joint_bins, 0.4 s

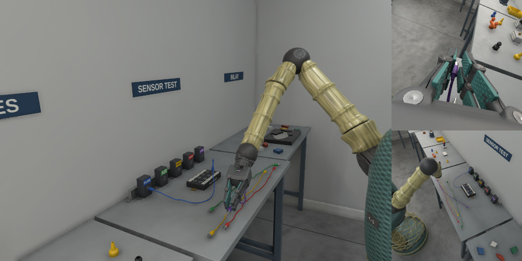R joints 150 29 15 129 80 -26 30, 639 -53 132, 31 82 -48, 94 -35 1, 13. Torso joints 531. Base. Camera 666 799 590, 9 -97 -23, -100 -9 -4

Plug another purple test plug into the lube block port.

171 89 92 107 30 99 249 0 128 128 128 128
